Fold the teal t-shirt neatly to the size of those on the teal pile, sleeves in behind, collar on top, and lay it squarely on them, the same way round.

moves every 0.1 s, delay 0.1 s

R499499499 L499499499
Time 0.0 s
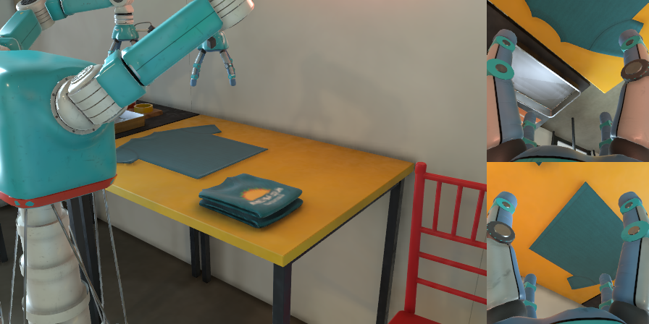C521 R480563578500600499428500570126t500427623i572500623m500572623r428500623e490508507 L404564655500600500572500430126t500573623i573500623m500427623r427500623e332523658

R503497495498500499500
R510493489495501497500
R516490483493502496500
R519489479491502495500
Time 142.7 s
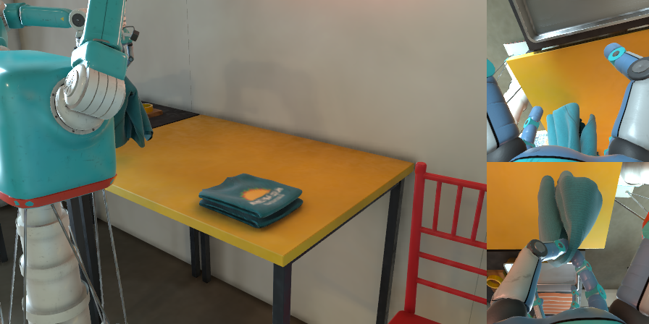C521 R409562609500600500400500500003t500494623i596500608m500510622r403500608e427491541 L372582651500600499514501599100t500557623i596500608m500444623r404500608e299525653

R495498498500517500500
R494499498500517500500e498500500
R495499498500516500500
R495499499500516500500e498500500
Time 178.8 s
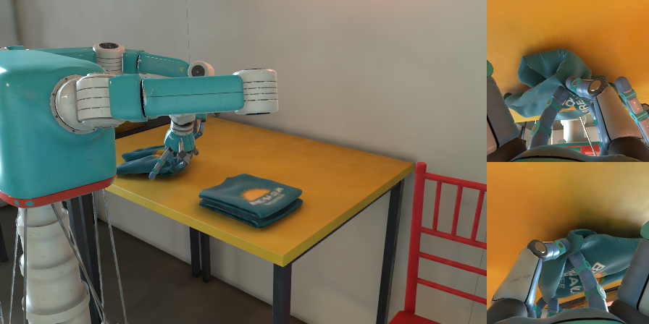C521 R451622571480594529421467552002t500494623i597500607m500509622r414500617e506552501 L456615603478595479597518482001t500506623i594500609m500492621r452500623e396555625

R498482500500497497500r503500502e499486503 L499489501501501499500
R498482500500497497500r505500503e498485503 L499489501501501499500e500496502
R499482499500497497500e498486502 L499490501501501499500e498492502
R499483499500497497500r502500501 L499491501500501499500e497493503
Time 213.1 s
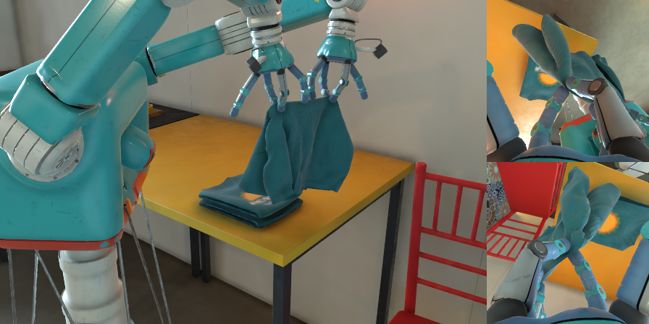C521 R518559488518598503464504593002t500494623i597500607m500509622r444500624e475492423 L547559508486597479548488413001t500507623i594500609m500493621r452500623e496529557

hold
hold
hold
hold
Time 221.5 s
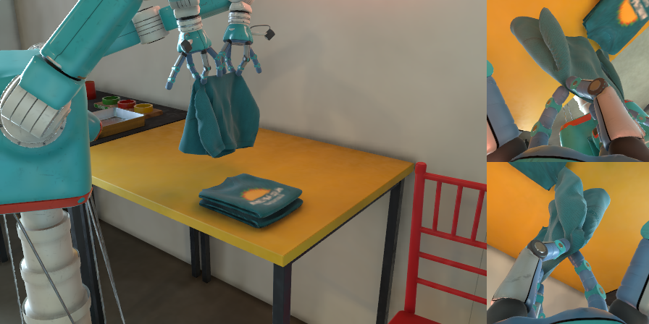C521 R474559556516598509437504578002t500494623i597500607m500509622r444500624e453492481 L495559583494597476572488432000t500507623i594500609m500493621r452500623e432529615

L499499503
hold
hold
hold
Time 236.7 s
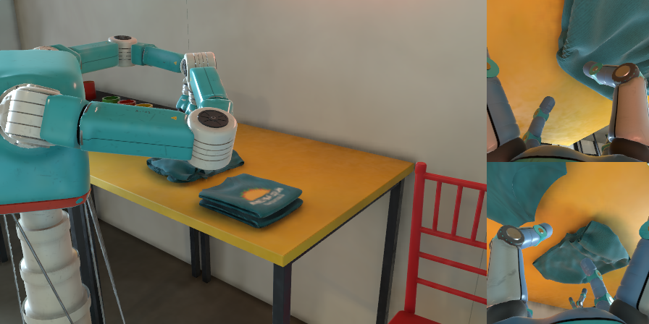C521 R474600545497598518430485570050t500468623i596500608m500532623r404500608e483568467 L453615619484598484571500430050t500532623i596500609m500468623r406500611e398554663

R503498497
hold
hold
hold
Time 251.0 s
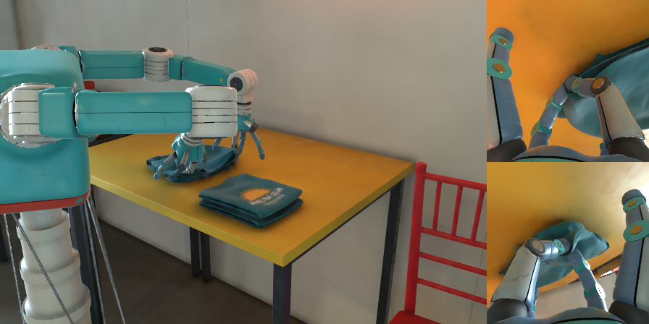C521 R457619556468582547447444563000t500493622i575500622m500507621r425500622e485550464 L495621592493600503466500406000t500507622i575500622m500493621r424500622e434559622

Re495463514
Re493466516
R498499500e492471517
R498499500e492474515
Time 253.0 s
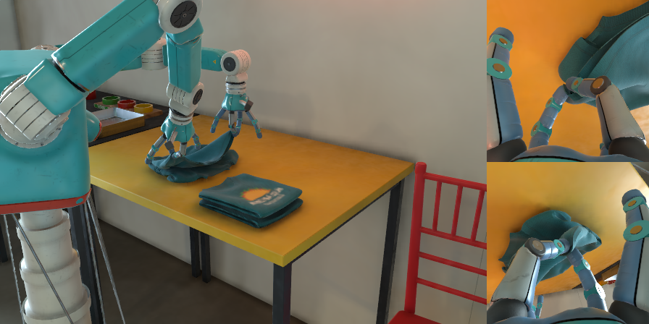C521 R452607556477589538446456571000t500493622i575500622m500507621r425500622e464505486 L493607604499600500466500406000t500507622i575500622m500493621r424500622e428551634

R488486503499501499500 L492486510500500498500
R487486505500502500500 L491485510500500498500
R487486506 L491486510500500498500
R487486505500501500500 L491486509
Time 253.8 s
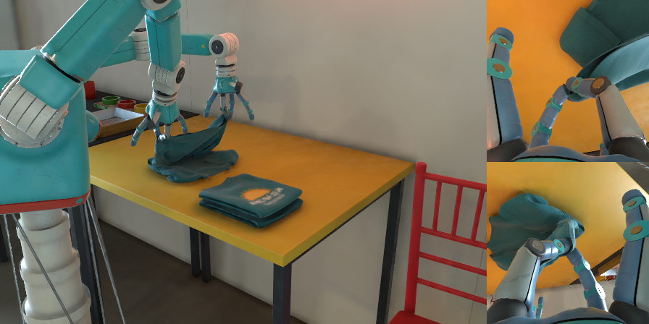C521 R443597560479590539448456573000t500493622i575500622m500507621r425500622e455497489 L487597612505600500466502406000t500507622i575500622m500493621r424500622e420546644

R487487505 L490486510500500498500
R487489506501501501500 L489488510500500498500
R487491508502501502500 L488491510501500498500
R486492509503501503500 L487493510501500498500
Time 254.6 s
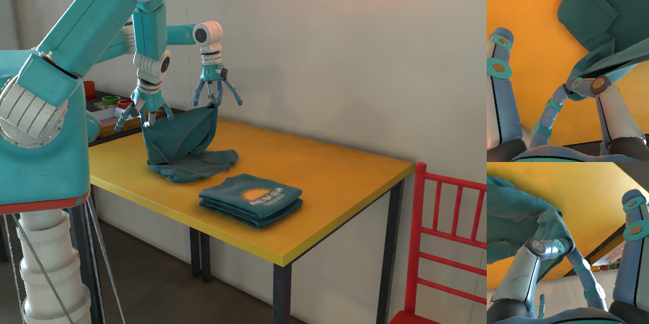C521 R432590568476586545453450573000t500493622i575500622m500507621r425500622e449493492 L477589622511599501466505406000t500507622i575500622m500493621r424500622e407542655

R486493509504501503500 L487493511500500498500
R486493509504501503500 L487493511500500498500
R486494508503501503500 L487493510501500498500
R486495509503501503500 L486494509501500498500
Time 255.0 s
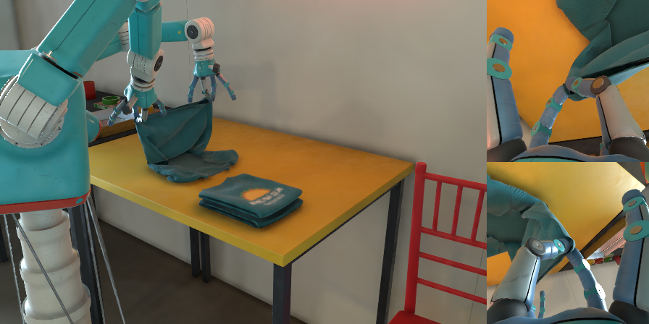C521 R427587572474583549456445571000t500493622i575500622m500507621r425500622e449493493 L473587626514599501466506406000t500507622i575500622m500493621r424500622e402541659

R487497509504501503500 L487497509501500497500
R488498509504500504500 L487498510
R488499508504499504500 L487499509500500498500
R488499508504499503500 L488499509500500497500
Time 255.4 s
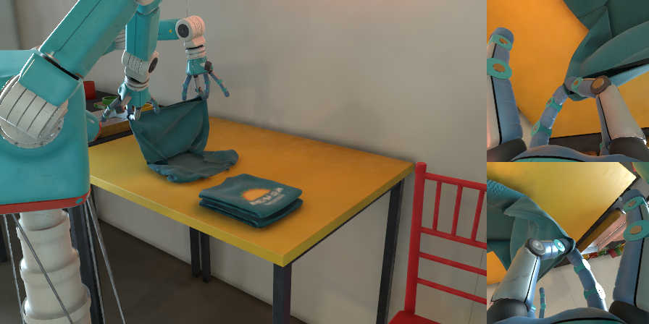C521 R421587577470578554460438567000t500493622i575500622m500507621r425500622e450496495 L467587631518598502467508406000t500507622i575500622m500493621r424500622e393540663

R487499508504500503500 L487499509501500497500
R487499509505500504500 L487498509501500498500
R488499508505500504500 L487498509501500498500
R489499508504500503500 L488499509501500498500
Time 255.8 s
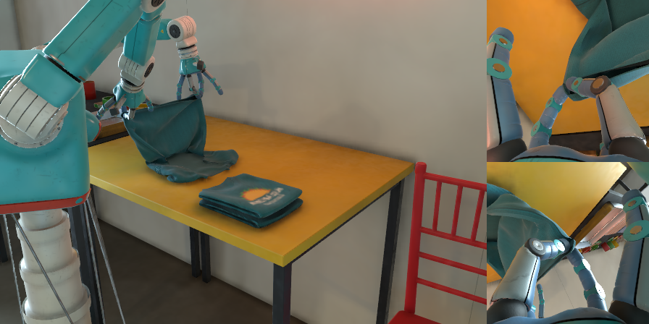C521 R416586581466573559463432563000t500493622i575500622m500507621r425500622e452499498 L462587635522598503467510406000t500507622i575500622m500493621r424500622e386540666

R487499508504499503500 L487499509501500498500
R491499506 L491498506500500498500
R497500502501500501500
R499499500
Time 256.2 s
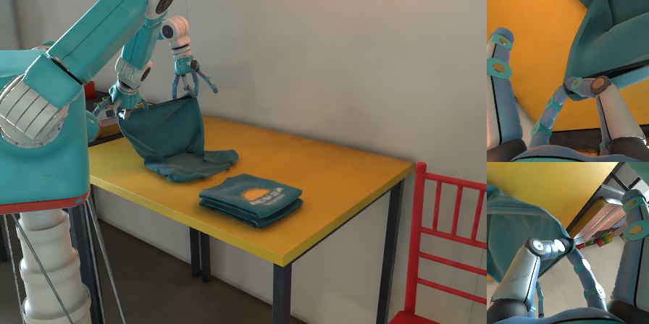C521 R413587584464570562464428560000t500493622i575500622m500507621r425500622e454502500 L459586638524597503467511406000t500507622i575500622m500493621r424500622e381539668

L499499499
hold
hold
hold
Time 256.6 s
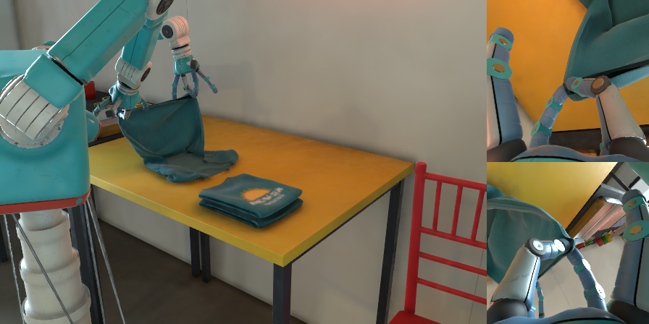C521 R413587584464570562465428560000t500493622i575500622m500507621r425500622e454502500 L459587638524597503467511406000t500507622i575500622m500493621r424500622e381539668

hold
hold
hold
hold
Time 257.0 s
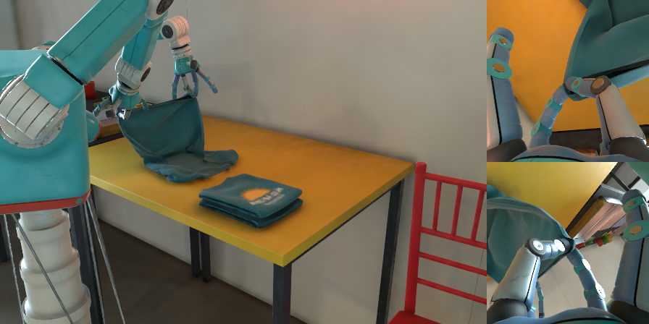C521 R413587584464570562465428560000t500493622i575500622m500507621r425500622e454502500 L459587638524597503467511406000t500507622i575500622m500493621r424500622e381539668

hold
hold
hold
hold
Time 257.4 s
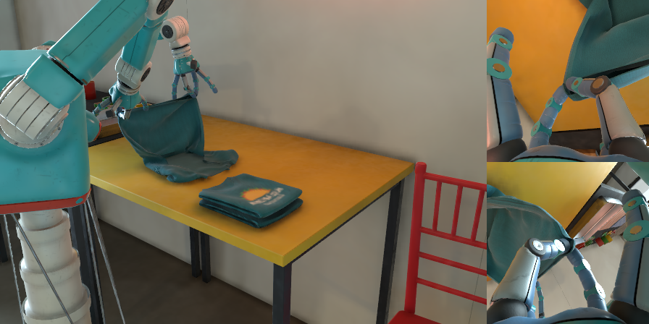C521 R413587584464570562465428560000t500493622i575500622m500507621r425500622e454502500 L459587638524597503467511406000t500507622i575500622m500493621r424500622e381539668

hold
hold
hold
R500499500 L500498500
R501499500 L502498501 B498500500
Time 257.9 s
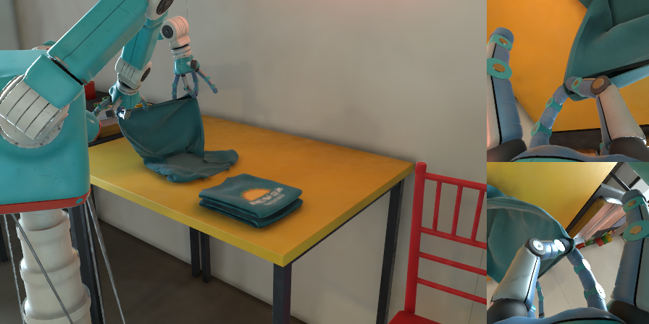C521 R413587584464570562465428560000t500493622i575500622m500507621r425500622e454502500 L459587638524597503467511406000t500507622i575500622m500493621r424500622e381539668

R504499501 L504499502 B496500500
R505498502 L505499502 B493500500
R508498503 L507498503 B491500500
R509499504 L509498504 B489500500
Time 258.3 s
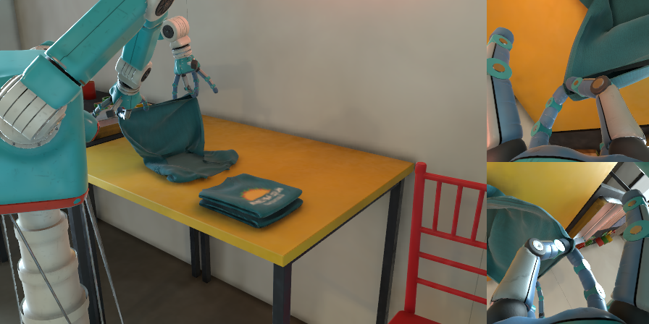C521 R413587584463570562465428560000t500493622i575500622m500507621r425500622e453502499 L459587638524597503467511406000t500507622i575500622m500493621r424500622e381540667

R511499504 L511498504 B488500500
R512499505 L512499505 B486500500
R514498505 L513499505 B485500500
R513498505 L512498505 B485500500
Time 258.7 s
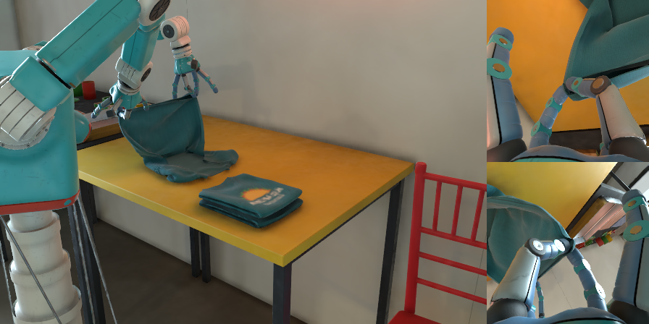C521 R413587584463570562465428560000t500493622i575500622m500507621r425500622e450505495 L460587638524597503467511406000t500507622i575500622m500493621r424500622e379541663

R514498506 L514498505 B484500500
R513499506 L514499505 B484500500
R512499504 L512499505 B486500500
R511499504 L511498505 B487500500
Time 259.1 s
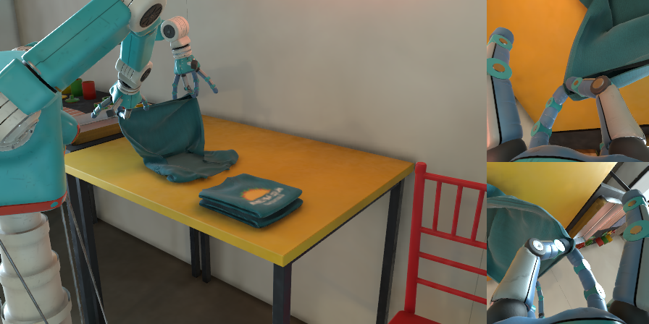C521 R413587584463570562464428560000t500493622i575500622m500507621r425500622e446508493 L459587638524597503467511406000t500507622i575500622m500493621r424500622e378542660

R510499504 L510499504 B488500500
R508498503 L507498503 B490500500
R506498502 L506498502 B492500500
R504499502 L505499501 B495500500
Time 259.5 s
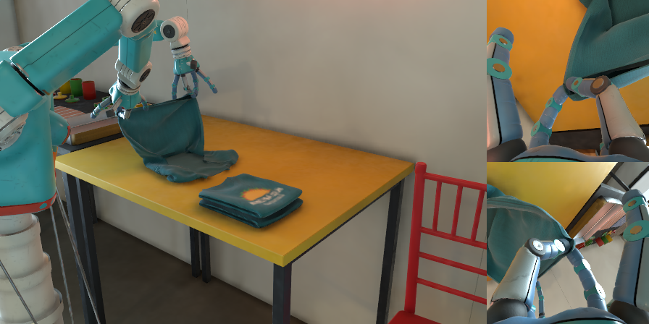C521 R413586584464570562465428560000t500493622i575500622m500507621r425500622e444509491 L459586638524597503467511406000t500507622i575500622m500493621r424500622e377542657

R502499501 L502499501 B497500500
L501498500 B499500501
R500498499 L501498498 B500500503
R501499498500501500500 L502498497 B500500506
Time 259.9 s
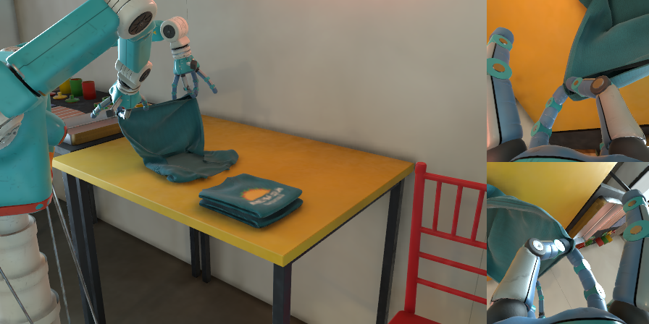C521 R413587584464570562464428560000t500493622i575500622m500507621r425500622e443510490 L459586638524597503467512406000t500507622i575500622m500493621r424500622e377542656

R501499498 L502499497500501500500 B500500510
R500498498500501500500 L502498497 B500500513
R501498497500501500500 L504498496500501500500 B500501516
R503499496500502500500 L507498494500502500500e507497496 B500501517
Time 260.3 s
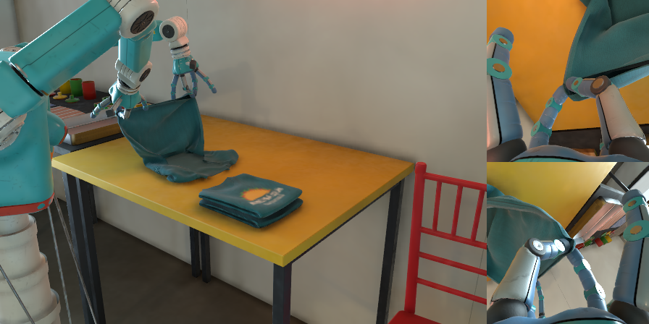C521 R412587584463570561464428560000t500493622i575500622m500507621r425500622e444509492 L458587639524597504469511406000t500507622i575500622m500493621r424500622e374543655

R505499495500503500500 L509499492500503500500 B500502519
R506498495500503500500 L512499489500503500500 B500503520
R506499494500503500500 L514499488500503500500 B500504521
R507499493500504500500 L516498488500504500500 B500504522
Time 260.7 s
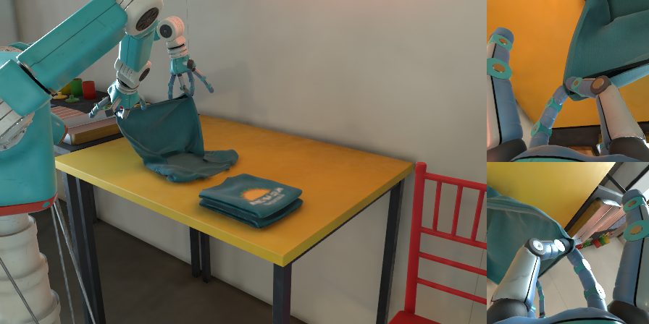C521 R411587585462570560463428559000t500493622i575500622m500507621r425500622e447508494 L456587640524597504470511405000t500507622i575500622m500493621r424500622e372542653

R508499493500504500500 L516498488500504500500 B500505523
R508498493500504500500 L516498487500504499500 B500506524
R509499493500505500500 L517499486500505499500 B500507523
R509499492500505500500 L519499485500505500500 B500508522
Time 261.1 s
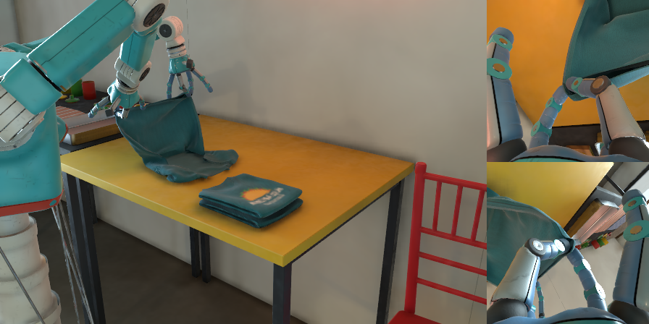C521 R411587585461570560462428559000t500493622i575500622m500507621r425500622e450506497 L455587641524597504471511405000t500507622i575500622m500493621r424500622e370543650

R509499491500505500500 L520498485500505500500 B499509521
R510498492500505500500 L519498485500505500500 B498510520
R508498492500504500500 L517498485501505500500 B497511520
R507499493500504499500 L516498487501504500500 B497512520
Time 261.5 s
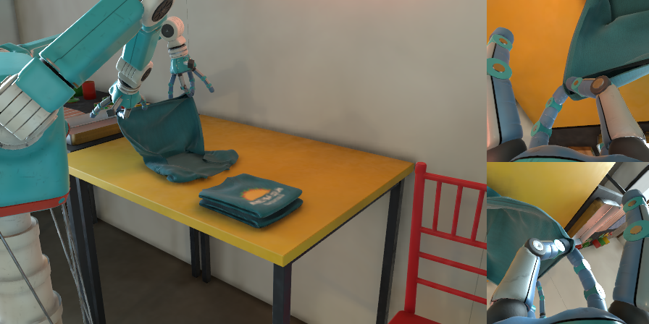C521 R412586585461570560463428559000t500493622i575500622m500507621r425500622e453504499 L456587641524597504470511405000t500507622i575500622m500493621r424500622e372543645

R507499494500504499500 L515499488500503500500 B497513520
R506499495500503500500 L513499490500503499500 B496514517
R506499494500503500500 L513499489500504499500 B496515513
R505498493500503500500 L512497489500504500500 B496515514
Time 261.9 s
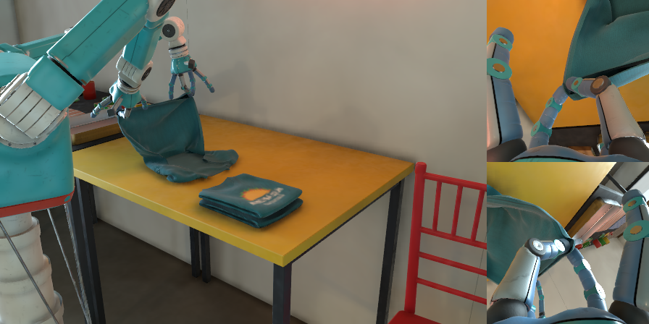C521 R412587585462570560463429559000t500493622i575500622m500507621r425500622e454502501 L457587641524597504470512405000t500507622i575500622m500493621r424500622e372543642

R504498496500503500500 L510498492 B496516510
R504499496500503500500 L509499493500502500500 B496517507
R503499497 L506499494 B496517504
R502498497500501500500 L505498494500502500500
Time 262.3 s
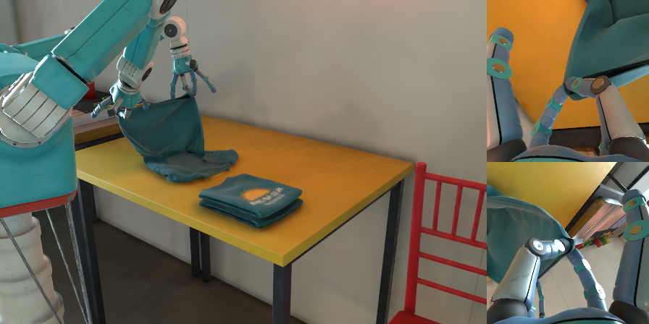C521 R413587585463570561464429560000t500493622i575500622m500507621r425500622e455501502 L459587640524597504469511406000t500507622i575500622m500493621r424500622e374543639

R502499498500501500500 L504498496
R501499498 L503499497
R500499499500501500500 L501499499
L500498499
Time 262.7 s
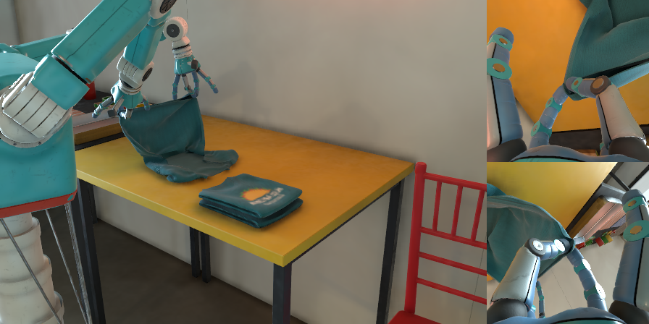C521 R414587584463570561465429560000t500493622i575500622m500507621r425500622e455501501 L460587638524597503467511406000t500507622i575500622m500493621r424500622e375544638

hold
hold
B500500500
hold
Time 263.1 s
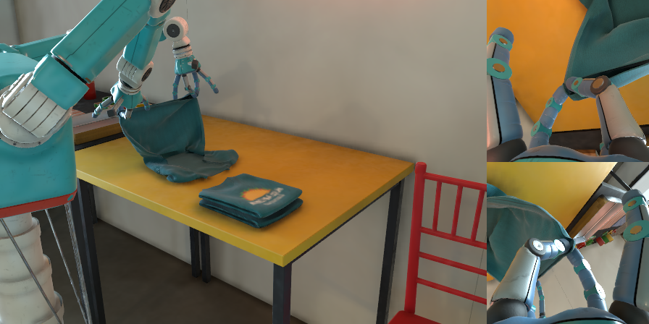C521 R414587584464570562465429560000t500493622i575500622m500507621r425500622e455501501 L460587638524597503468511406000t500507622i575500622m500493621r424500622e376543638

hold
hold
hold
hold
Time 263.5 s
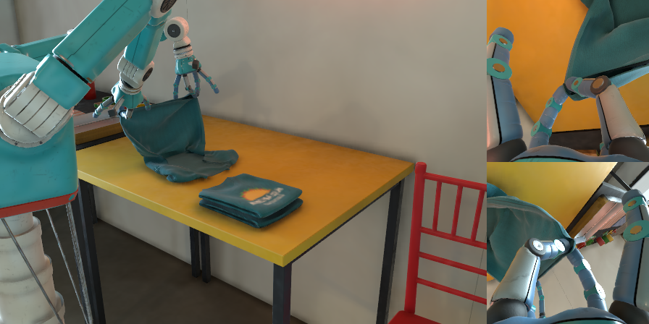C521 R414586584464570562465429560000t500493622i575500622m500507621r425500622e455501501 L460586638524597503467511406000t500507622i575500622m500493621r424500622e375543638

hold
hold
hold
hold
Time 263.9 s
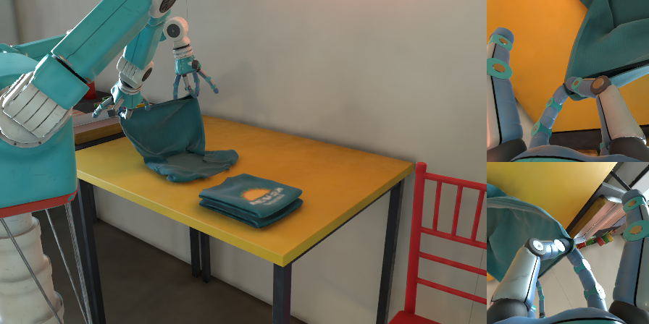C521 R414587584464570562465429560000t500493622i575500622m500507621r425500622e455501501 L460587638524597503467511406000t500507622i575500622m500493621r424500622e375543637

hold
hold
hold
hold
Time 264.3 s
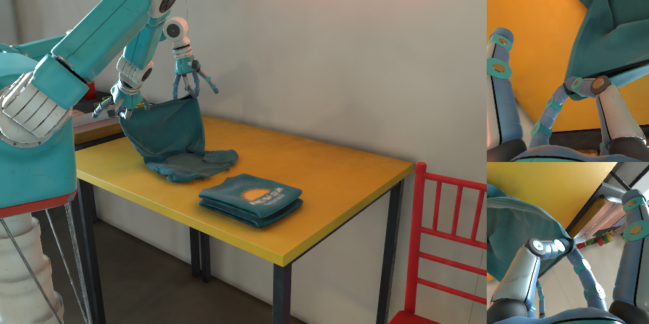C521 R414587584464570562465429560000t500493622i575500622m500507621r425500622e455501501 L460587638524597503467511406000t500507622i575500622m500493621r424500622e375543637

hold
hold
hold
hold
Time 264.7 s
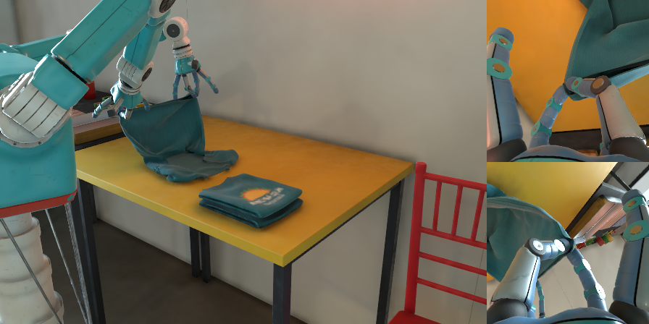C521 R414587584464570562465429560000t500493622i575500622m500507621r425500622e455501501 L460587638524597503467511406000t500507622i575500622m500493621r424500622e375543637

hold
hold
hold
hold
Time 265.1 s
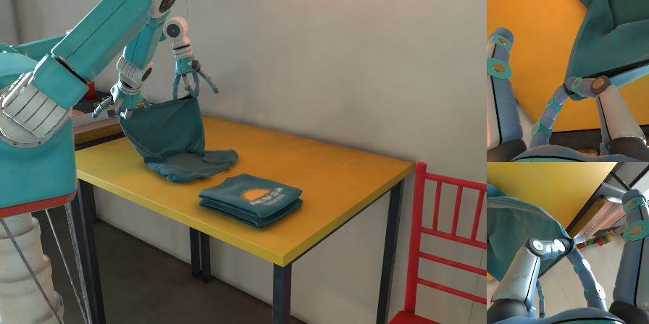C521 R414587584464570562465429560000t500493622i575500622m500507621r425500622e455501501 L460587638524597503467511406000t500507622i575500622m500493621r424500622e375543637

R494501503502500501500 L494501503
R489503507503500502500e508514508 L488503507
R486505508503500502500 L485505510
R485505509504500502500 L486505509
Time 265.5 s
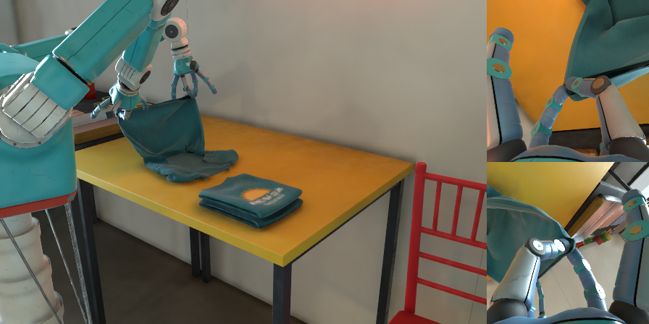C521 R411587586463568564466426559000t500493622i575500622m500507621r425500622e457505504 L457588641524597503467511406000t500507622i575500622m500493621r424500622e371544641

R485506508504500502500 L486504508
R486504508504499502500 L486504509
R486504508504499502500 L486504509
R487504508504500503500 L486504509
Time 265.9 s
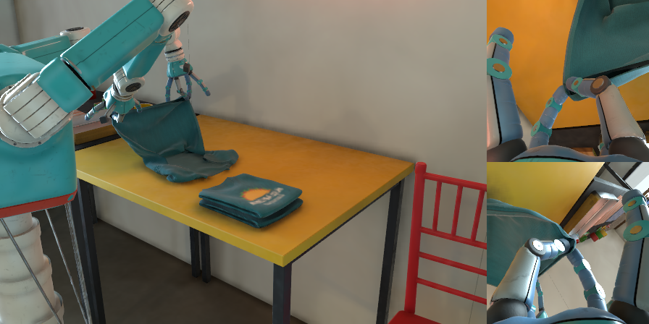C521 R405590590460563567468422554000t500493622i575500622m500507621r425500622e460513508 L452591645524597503468511406000t500507622i575500622m500493621r424500622e366546645

R487505508504500503500 L486504508
R487505508503500502500 L486505508
R487506508503500501500 L487505509
R488508508503500501500 L488507508
